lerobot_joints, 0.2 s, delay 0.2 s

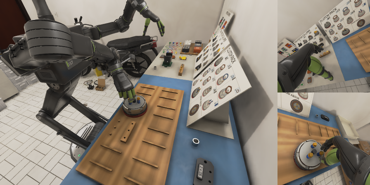R joints 111 19 -119 117 -107 91 -38, 434 -107 105, 1 0 -100, 71 -70 0, 22, tips 16 28 124, 24 65 125, 6 65 125, -10 40 66, -21 39 59. L joints 91 58 -56 105 73 -97 41, 495 292 317, 0 0 -100, -100 0 0, 96, tips 15 12 123, 21 -106 124, 4 -106 125, -13 -107 122, -28 -104 102. Torso joints 376. Base. Camera 624 -566 505, -23 77 -60, 97 24 -7
{"right_j1.pos": 110.7, "right_j2.pos": 19.4, "right_j3.pos": -118.7, "right_j4.pos": 117.3, "right_j5.pos": -106.6, "right_j6.pos": 90.6, "right_j7.pos": -38.1, "right_grip.pos": 23, "right_thumb_x.pos": 15.5, "right_thumb_y.pos": 28.2, "right_thumb_z.pos": 124.3, "right_index_x.pos": 23.5, "right_index_y.pos": 65.4, "right_index_z.pos": 125.0, "right_middle_x.pos": 6.3, "right_middle_y.pos": 65.2, "right_middle_z.pos": 124.9, "right_ring_x.pos": -9.8, "right_ring_y.pos": 40.2, "right_ring_z.pos": 66.0, "right_little_x.pos": -21.2, "right_little_y.pos": 39.0, "right_little_z.pos": 59.5, "left_j1.pos": 91.3, "left_j2.pos": 58.4, "left_j3.pos": -55.9, "left_j4.pos": 105.5, "left_j5.pos": 73.4, "left_j6.pos": -97.1, "left_j7.pos": 40.6, "left_grip.pos": 100, "left_thumb_x.pos": 15.1, "left_thumb_y.pos": 12.0, "left_thumb_z.pos": 123.1, "left_index_x.pos": 21.1, "left_index_y.pos": -105.6, "left_index_z.pos": 124.2, "left_middle_x.pos": 4.0, "left_middle_y.pos": -106.2, "left_middle_z.pos": 125.3, "left_ring_x.pos": -12.5, "left_ring_y.pos": -106.9, "left_ring_z.pos": 121.5, "left_little_x.pos": -28.1, "left_little_y.pos": -104.4, "left_little_z.pos": 102.2, "t1.pos": 375.7, "forward.pos": 0.0, "left.pos": 0.0, "turn_left.pos": 0.0}

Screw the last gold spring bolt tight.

{"right_j1.pos": 115.9, "right_j2.pos": 36.3, "right_j3.pos": -126.7, "right_j4.pos": 128.3, "right_j5.pos": -128.5, "right_j6.pos": 58.9, "right_j7.pos": -83.2, "right_grip.pos": 23, "right_thumb_x.pos": 15.5, "right_thumb_y.pos": 28.3, "right_thumb_z.pos": 124.3, "right_index_x.pos": 23.5, "right_index_y.pos": 65.4, "right_index_z.pos": 125.0, "right_middle_x.pos": 6.3, "right_middle_y.pos": 65.3, "right_middle_z.pos": 124.8, "right_ring_x.pos": -9.9, "right_ring_y.pos": 40.2, "right_ring_z.pos": 66.0, "right_little_x.pos": -20.9, "right_little_y.pos": 38.9, "right_little_z.pos": 59.5, "left_j1.pos": 91.2, "left_j2.pos": 58.5, "left_j3.pos": -55.9, "left_j4.pos": 105.5, "left_j5.pos": 73.4, "left_j6.pos": -97.0, "left_j7.pos": 40.5, "left_grip.pos": 100, "left_thumb_x.pos": 15.1, "left_thumb_y.pos": 12.0, "left_thumb_z.pos": 123.1, "left_index_x.pos": 21.1, "left_index_y.pos": -105.6, "left_index_z.pos": 124.2, "left_middle_x.pos": 4.0, "left_middle_y.pos": -106.2, "left_middle_z.pos": 125.3, "left_ring_x.pos": -12.5, "left_ring_y.pos": -106.9, "left_ring_z.pos": 121.5, "left_little_x.pos": -28.1, "left_little_y.pos": -104.4, "left_little_z.pos": 102.2, "t1.pos": 375.9, "forward.pos": 0.0, "left.pos": 0.0, "turn_left.pos": 0.0}
